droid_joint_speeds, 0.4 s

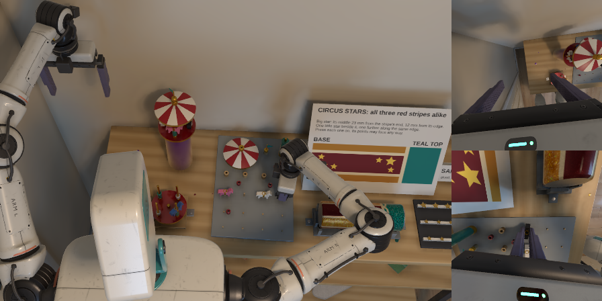R joints 87 63 -101 99 -94 77 -42, 452 -350 35, 0 0 -100, -98 20 0, 12. L joints 133 14 -132 44 -42 103 -160, 559 215 398, 0 0 -100, 0 -100 0, 128. Torso joints 333. Base. Camera -253 -147 1483, 51 -1 -86, 2 -100 3

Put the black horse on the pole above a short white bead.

[0.18, 0.03, 0.00, 0.06, 0.10, 0.14, 0.00, 1.00, 0.00, 0.01, 0.00, 0.01, 0.00, -0.01, 0.00, 0.00, 0.002, 0.000, 0.000, 0.000]
